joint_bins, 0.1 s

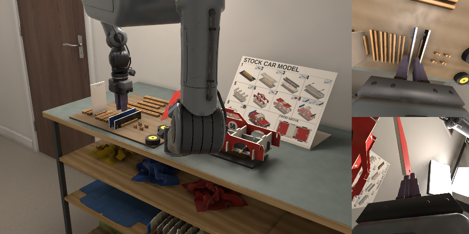R joints -11 20 -67 90 15 40 44, 229 121 221, 54 79 30, -74 27 62, 4. L joints -45 91 -27 108 -19 -16 -60, 137 506 77, 0 0 -100, 40 -92 0, 18. Torso joints 750. Base. Camera -360 -893 610, 44 82 -37, 88 -47 0

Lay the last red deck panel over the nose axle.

128 133 136 132 123 122 144 1 128 128 128 128 128 128 128 49 128 128 128 128
